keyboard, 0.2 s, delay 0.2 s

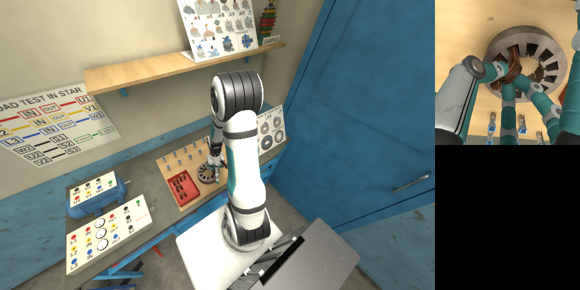R -13 774 497, -1 100 0, -98 -1 18, 13, tips 0 -12 146, 97 -32 141, 8 13 146, -8 14 146, -98 -32 141. Base. Camera 886, 0 75 66, 100 0 0

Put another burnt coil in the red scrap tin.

> a34 r9 s28 e10 x1 index -2 1 1 middle 1 0 0 ring 0 -1 0 little 2 0 1
